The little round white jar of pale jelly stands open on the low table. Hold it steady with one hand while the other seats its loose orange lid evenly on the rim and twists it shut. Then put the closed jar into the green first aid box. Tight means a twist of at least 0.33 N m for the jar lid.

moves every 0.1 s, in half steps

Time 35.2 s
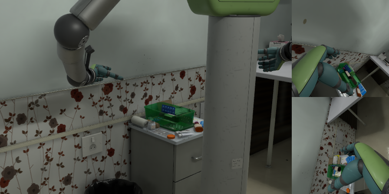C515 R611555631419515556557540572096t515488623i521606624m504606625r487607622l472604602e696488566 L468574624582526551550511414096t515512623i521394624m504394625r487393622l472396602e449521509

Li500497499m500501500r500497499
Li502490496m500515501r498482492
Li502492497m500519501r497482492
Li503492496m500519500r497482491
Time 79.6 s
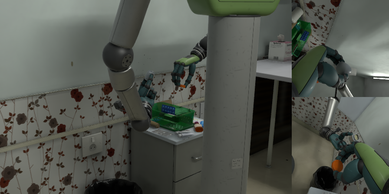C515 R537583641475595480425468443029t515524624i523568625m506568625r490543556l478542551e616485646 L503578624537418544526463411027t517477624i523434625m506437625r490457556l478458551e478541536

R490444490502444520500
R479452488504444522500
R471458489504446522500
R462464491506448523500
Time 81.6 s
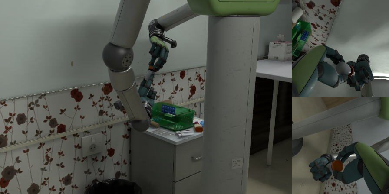C515 R507566630459581458548480415029t515524624i523568625m506568625r490543556l478542551e574494632 L503578624537418544526463411026t514477624i524435625m506437625r490457556l478458551e478541536

hold
Lt504473492
hold
hold
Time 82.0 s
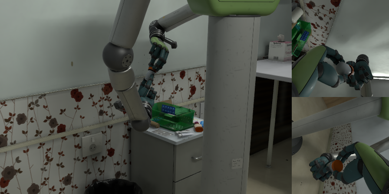C515 R507567630459581458548480415029t515524624i523568625m506568625r490543556l478542551e574494632 L503578624537418544526463411026t515477624i524434625m506437625r490457556l478458551e478541536

R500502498e504510497
R499504496e503514495
R499504496498504498500e501512496
R498504498497508496500e501510496
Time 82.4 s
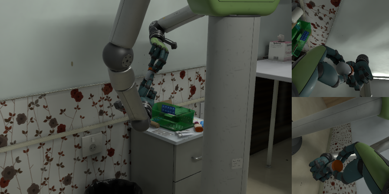C515 R507567630458581458547480414029t515524624i523568625m506568625r490543556l478542551e575496631 L503578624537418544526463411026t515477624i524434625m506437625r490457556l478458551e478541536

R498504498495514493500
R498502498492520489500
R500502500490524488500
R500502498488526488500
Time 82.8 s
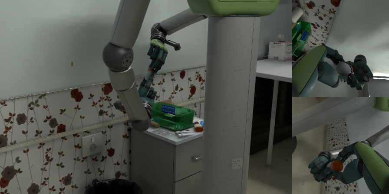C515 R506568629459581459533471410029t515524624i523568625m506568625r490543556l478542551e577498631 L503578624537418544526463411026t515477624i524434625m506437625r490457556l478458551e478541536

R500502498488526488500
R500502498488526488500
R498502498490524488500
R498502498490522488500
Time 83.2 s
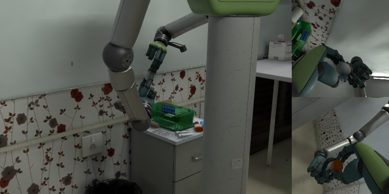C515 R506568629458582460512461409029t515524624i523568625m506568625r490543556l478542551e582501632 L504578624537418544526463411026t515477624i524434625m506437625r490457556l478458551e478541536

R500504498490522490500
R500502498492520491500
R500502498497510494500
hold
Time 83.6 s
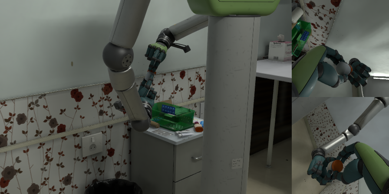C515 R506569629459582461497456410029t515524624i523568625m506568625r490543556l478542551e586502633 L503578624537418544526463411026t515477624i524434625m506437625r490457556l478458551e478541536

hold
Lt505473492i497518494
R500500498498504498500
R500502498487528486500
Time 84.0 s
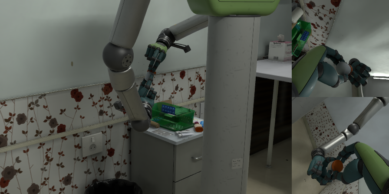C515 R506569629459582461493454411029t515524624i523568625m506568625r490543556l478542551e586502633 L503578624537418544526463411026t516477625i524434625m506437625r490457556l478458551e478541536

R500502498477552474500
R500502498472562469500
R499502496471564467500
R499502496471564467500
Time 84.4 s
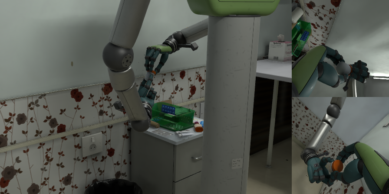C515 R506569629461584462445446437029t514524624i523568625m506568625r490543556l478542551e602505636 L503578624537418544526463411026t517477625i524434625m506437625r490457556l478458551e478541536

R499502496470564469500
R499502496470566469500 Lt502473492m500508497
R499502496471566467500
R500502498471564467500
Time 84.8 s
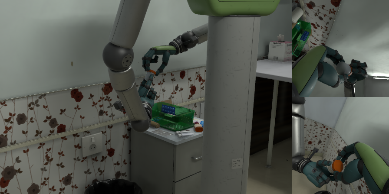C515 R506569629463585462412455484029t514524624i523568625m506568625r490543556l478542551e616504638 L503578624537418544526463411026t516477625i524435625m507437625r490457556l478458551e478541536

R497502496471564467500
R497502496471564467500t503512498m499493498
R497502496471564467500
R499504496471564467500
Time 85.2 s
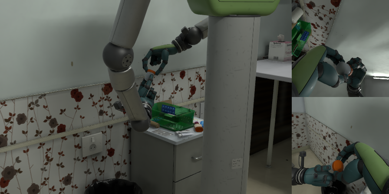C515 R505569628465585461409479537029t514524624i523568625m505568625r490543556l478542551e616491644 L503578624537418544526463411026t516477625i524435625m507437625r490457556l478458551e478541536

R500504498471566467500
R500504500473564466500e432426515
R502504500476558468500e444450505
R502504498484536479500e467476500
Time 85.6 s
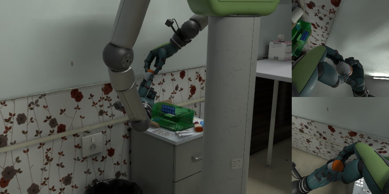C515 R505569629465585460433508574029t515524624i523568625m505567625r490543556l478542551e603476648 L503578624537418544526463411026t516477625i524435625m507437625r490457556l478458551e478541536

R501504496494512491500e485492499
Re494500499
hold
R500502498500504498500t502517496i499492499m501492497r500500501l500500501 Lt503468489i497520493m499511496
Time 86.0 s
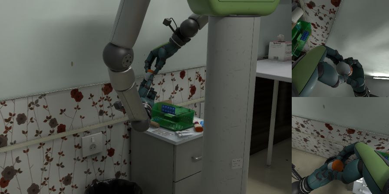C515 R505569629466585459436511576029t515524624i523568625m505567625r490543556l478542551e602475648 L503578624537418544526463411026t516477625i524435625m507437625r490457556l478458551e478541536

R498502498492520489500t503531489i499485496m500485494e491504498 Lt505456481i496526489m499517493
R498502498484538481500t505543480i498478492m500479490e489512496 Lt506455480i496527489m499518492
R498504498479544476500t505543480e495526493 Lt506454479i494528488m499519491
R498504498479546476500t506543480i496477492m499478490e500542490 Lt508454479i490527488m498520491
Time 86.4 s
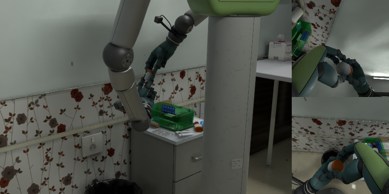C515 R505569629466584458461528588026t513526624i526566625m506567624r490543557l478542552e601477647 L503578624537418544526463411023t510476624i531438625m507437626r490457556l478458551e478541536

R500502500479548476500i495478492r500500499e502550487 Lt512454478i487525488m498520490
R500502500479548474500t509541482i495480493m500478490l500500499e488536488
R500504500479548474500t509537485i496481494m502481492e471516489 Lt512454478
R500504498481544475500t508535485i497482494m501482492e468508492
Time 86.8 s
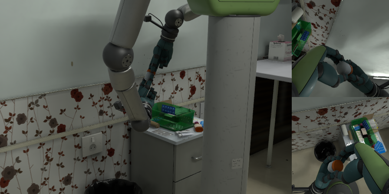C515 R505569629466583456500546589027t513525624i524567625m506567625r490543556l478542551e599484645 L504578624537418544525463411025t517476624i527435626m508438625r490457556l478458551e478541536

R502504498487528484500t507534487i497483495m499483493e478504494
Rt507531488i497484495m500484493 Lt505454478i493530486m498518491
Rt507530489i497485495
Rt506529490m500485494
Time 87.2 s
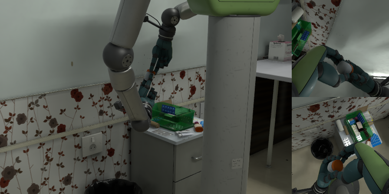C515 R505569629466583456509550586027t515525624i524567625m506567624r490543556l478542551e596484644 L504578624537418544525463411025t521477625i525435626m508439625r490457556l478458551e478541536

R502504498500502498500t505527492i498486496m499487495 Lt502454479i494530487m498516492
R502504500497510494500t505528491m499486495
R502504500492520489500t505529490
R500504500489524486500t506530490i497486496
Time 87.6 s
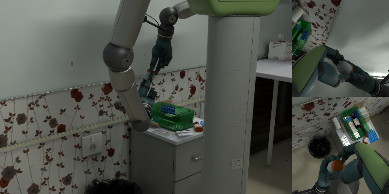C515 R505569629466583456520552583027t513525624i525567625m506567625r490543556l478542551e595485644 L504578624537418544525463411025t521477625i527434626m507440625r490457556l478458551e478541536

R502504500490522488500t508531489i496485495m500485494 Lt500454479i493530486
R502506498492516491500t509532488i496484495m500484493
hold
R502504498t509533488
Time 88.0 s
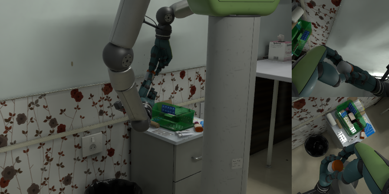C515 R505569629465582455529555578027t514525624i524567625m506567625r490543556l478542551e593486643 L504578624537418544525463411024t523477625i522434626m506440625r490457556l478458551e478541536

Rm499484493 Lt496454479i498530487m500514493
R502504500500502498500t508534487i497483494
R502504500497508494500
R502504500494516491500 Lt494454479
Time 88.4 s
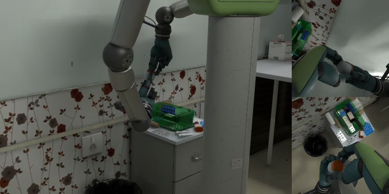C515 R505569629465582455533555577027t513525624i524566625m506566624r490543556l478542551e592486643 L504578624537418544525463410024t523476625i521434626m506440625r490457556l478458551e478541536

R502504500492520489500
R502504500492518489500 Lt493454479
R502504498495512493500t512534488i497484495
Lt491454479
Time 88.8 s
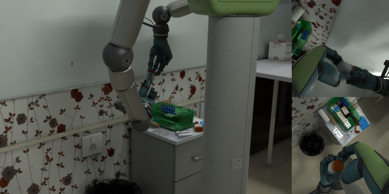C515 R505569629465582455543557570027t511525624i525566625m506567624r490543556l478542551e590487642 L504578624537418544525463410025t523476625i521434626m506440625r490457556l478458551e478541536

hold
Rt513532488i497485495m500485494
Rt514531489i497486495m500486494 Lt494463486i499523491m500511494
Rm499486495 Lt496487497i500508498m500504498
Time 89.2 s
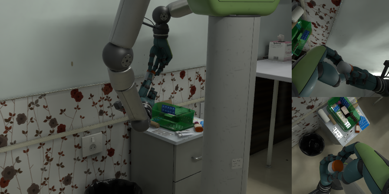C515 R505569629465582455543557570027t512525624i525566625m507567624r490543556l478542551e590487642 L504578624537418544524463410025t523476625i521433626m506440625r490457556l478458551e478541536

Rt514530490i496486496m499487495 Lt500501500i500499500m500499500
Lt499502500m500498500
Rt510532489i496484495m500487495 Lt497502500i500499499m500497500
Rt504532488 Lt497503500m500495501
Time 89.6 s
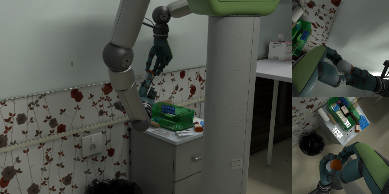C515 R505570628465582455543557570026t524524625i523568625m506563624r490543556l478542551e590487642 L504578624537418544525463411030t523479624i521430626m505439625r490457556l478458551e478541536

Rt499531489m500490496 Lt497505500i500496500m500491501r500501502l500501501
Rt497531489i499483495m500491496 Lt495507500i501490500m501485500r500503503l501502503
R500500502t496532488m500490495 Lt495507500i503486500m501484500r500502506l501502505
Lt495504500i503492500m501488500r500501504l500501503
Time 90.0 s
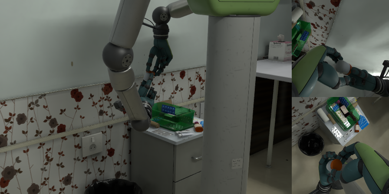C515 R505570628465582455544557570027t522525625i524568625m506565624r490543556l478542551e590487642 L503578624537418544526463411051t518486624i523418626m506423625r490460560l479461555e478541536

Rt496531489i498482494 Lt497501500i502500500m500495500l500500502
Lm500499500r500499504l500500502
Lt499499500m500501500r500500504
Lr500499503
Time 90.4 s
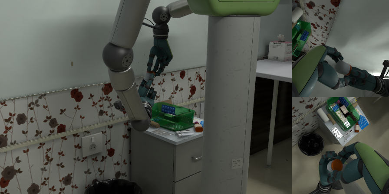C515 R505570628465582455544557570027t517525624i524568625m506566625r490543556l478542551e590487642 L503578624537418544526463411051t516486624i524420626m506420625r490460565l478461557e478541536

R500498500 Lr500500502l500500502
R503492504
R508486509e505484507 L500502498
R513476516 L492514491l501500501
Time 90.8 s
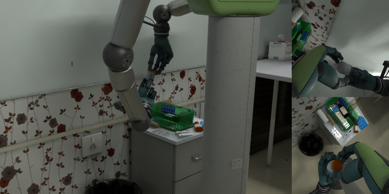C515 R506568630465582455544556570027t517525624i524568625m506566625r490543556l478542551e591486643 L503578624537418544526463411050t515486624i524420626m506421625r490459566l478461559e478541536

R519472525502496500500 L485528485
R526490542510488498500t501529490 L476526480
R533512555518480497500 L465516476
R537530564526474495500 L452504473
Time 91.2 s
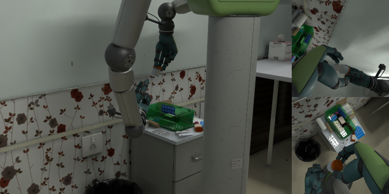C515 R513567640471587460537548579027t516525625i524567625m506566625r490543556l478542551e596482645 L497583619537418544526463411050t515486624i524420626m506421625r490459566l479461559e479542537

R540540570529472494500 L443494470
R540544572529470494500e515496503 L439490469
R540544572530470496500 L439490469
R540546570530470496500e528524497 L437490469
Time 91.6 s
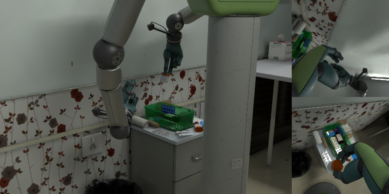C515 R522577656483595476518527595027t515525625i524567625m506566625r490543556l478542551e600481646 L483581612537418544526463411050t515486624i524420626m506421625r490459566l479461559e471539532

R537550566527472495500e531538494 L439488469
R536558562526474495500e530548488 L439488469
R533562557526476497500e524548485 L443490470
R532568551524478497500e511542484 L466494482
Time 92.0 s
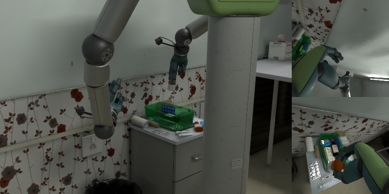C515 R531590670490599492499508600027t515525625i524567625m506566625r490543556l478542551e606491644 L471579606537418544526463411050t515486624i524420626m506421625r490459566l479461559e464535527

R530576549522478498500
R525578546520480498500e505562471
R525580544520482498500e503570463
R525582544520482498500e498572456 L500500500
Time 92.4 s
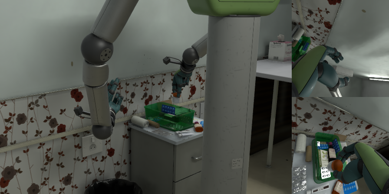C515 R537607682493600506483493598027t515525625i524567625m506566625r490543556l478542551e606503638 L470578606537418544526463411050t515486624i524420626m506421625r490459566l479461559e463535527

R522576541518482499500
R517546523510490500500
R505516507504498501500
hold
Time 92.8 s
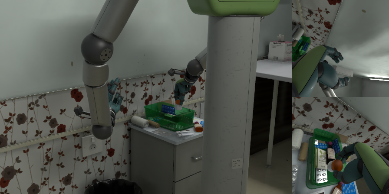C515 R540616686493599512477487596027t515525625i524567625m506566625r490543556l478542551e604512632 L470578606537418544526464411050t515486624i524420626m506421625r490459566l479461559e463535527

hold
R498520500
R496540503
R494544501
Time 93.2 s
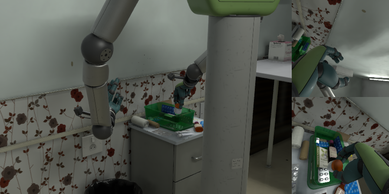C515 R540621687493599512477487596027t515525625i524567625m506566625r490543556l478542551e601515628 L470578606537418544526463411050t515486624i524420626m506421625r490459566l479461559e463535527

R496540503
R500536500
R500532500
R500526500502500502500
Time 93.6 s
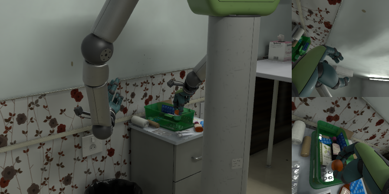C515 R539629687493599512477487596027t515525625i524567625m506566625r490543556l478542551e591522619 L470578606537418544526463411050t515486624i524420626m506421625r490459566l479461559e463535527

R501520496
R504516491
R506514489
R506510491
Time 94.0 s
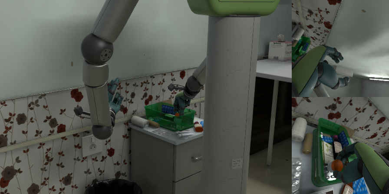C515 R540633685493599512477486596027t515525625i524567625m506566625r490543556l478542551e586525613 L470578606537418544526463411050t515486624i524420626m506421625r490459566l479461559e463535527

R508512488
R506510489
R504508491
R503504495
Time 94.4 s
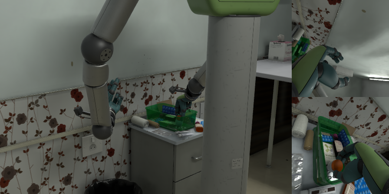C515 R541634683493599512477486596027t515525625i524567625m506566625r490543556l478542551e587526612 L470578606537418544526463411050t515486624i524420626m506421625r490459566l479461559e463535527

R502502498
hold
hold
hold
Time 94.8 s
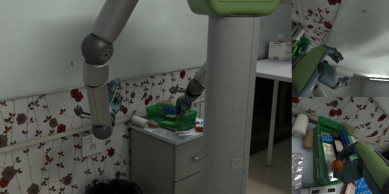C515 R542635683493599512477486596027t515525625i524567625m506566625r490543556l478542551e587526612 L470578606537418544526463411050t515486624i524420626m506421625r490459566l479461559e463535527

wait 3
R502502498
R505506495
R505508493
R505508493
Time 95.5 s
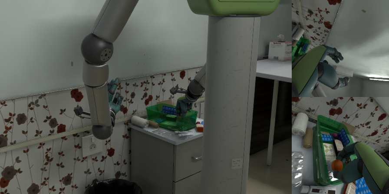C515 R542636682493599512477486596027t515525625i524567625m506566625r490543556l478542551e587527611 L470578606537418544526463411050t515486624i524420626m506421625r490459566l479461559e463535527

hold
R501502496
Rt503530489m500488495
hold
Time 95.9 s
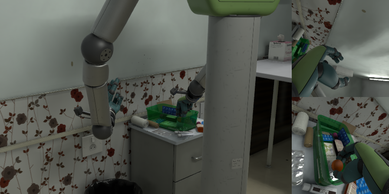C515 R542636681493599512477486596027t515525625i524567625m506566624r490543556l478542551e587527611 L470578606537418544526463411050t515486624i524420626m506421625r490459566l479461559e463535527

Rt502526492i497486496m500491497l501500500
Rt500499500i501513500m501512500
Rt500499500m501510499
Rt500499500i501513500m501509498
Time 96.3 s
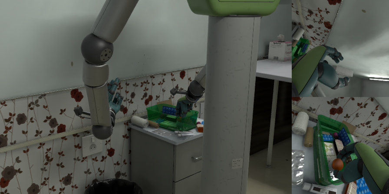C515 R543636681493599512477486596034t516526624i525576625m507575624r490543556l478542551e587527611 L470578606537418544526463411050t515486624i524420626m506421625r490459566l479461559e463535527

Ri501513499m501511498
Ri501504500m500509500
Ri500499500m500505501
Rm500500501
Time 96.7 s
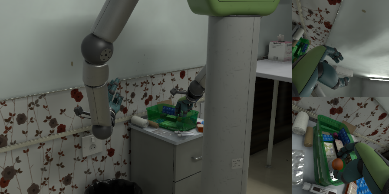C515 R543636681493599512477486596044t515525624i526585625m508585623r490543556l478542551e587527611 L470578606537418544526463411050t515486624i524420626m506421625r490459566l479461559e463535527

Ri500497500m500498501
hold
hold
R500492500e528498517
R500480500e561490541
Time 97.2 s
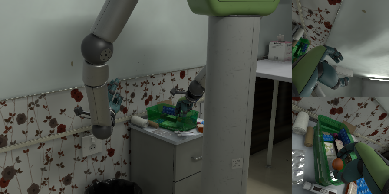C515 R543636681493599512477487596042t515525624i526582625m508583624r490543556l478542551e590527612 L470578606537418544526463411050t515486624i524420626m506421625r490459566l479461559e463535527

R501458504500500500500
R500444502i498500500m498500500
R503432495502500502500i497501500
R508424488505500505500i496501500m497500501
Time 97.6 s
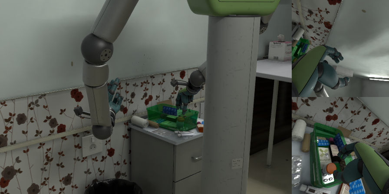C515 R543624681493599514477485596043t515525624i524582625m506583624r490543556l478542551e607521624 L470578606537418544526463411050t515486624i524420626m506421625r490459566l479461559e463535527

R514430477512500510500
R518438468521500512500e575488508
R521444459525498515500e569494497
R523446459526498517500e565500490
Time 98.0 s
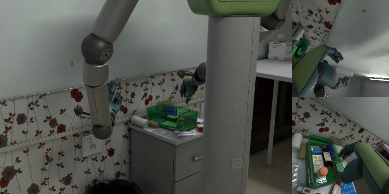C515 R547609675485595527479470593043t515525624i521583625m504583625r490543556l478542551e624517627 L470578606537418544526463411050t515486624i524420626m506421625r490459566l479461559e463535527

R524448457526500517500e558504485
R521452459526500517500e548504483
R512470475516500511500
R502492491505500505500
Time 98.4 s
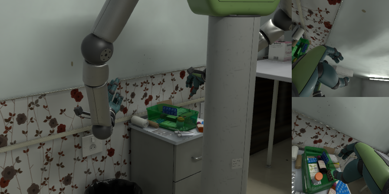C515 R551598668475587543483452586043t515525624i521583625m504583625r490543556l478542551e635517624 L470578606537418544526464411050t515486624i524420626m506421625r490459566l479461559e463535527

hold
hold
hold
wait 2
R500502498
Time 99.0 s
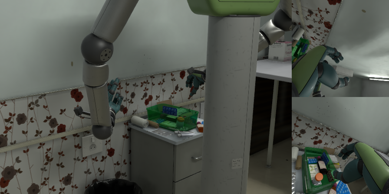C515 R550599668474587543484452586043t515525624i521583625m504583625r490543556l478542551e634518624 L470578606537418544526463411050t515486624i524420626m506421625r490459566l479461559e463535527

hold
hold
hold
hold
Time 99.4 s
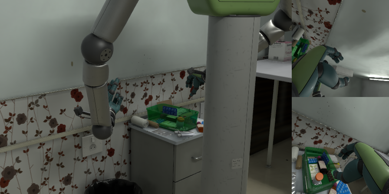C515 R550599668474587543484452586043t515525624i521583625m504583625r490543556l478542551e634518624 L470578606537418544526463411050t515486624i524420626m506421625r490459566l479461559e463535527

hold
hold
hold
hold
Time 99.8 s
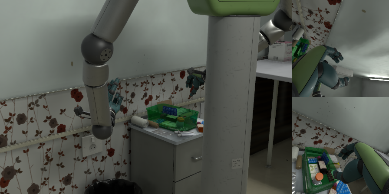C515 R550599668474587543484452586043t515525624i521583625m504583625r490543556l478542551e634518624 L470578606537418544526463411050t515486624i524420626m506421625r490459566l479461559e463535527

done
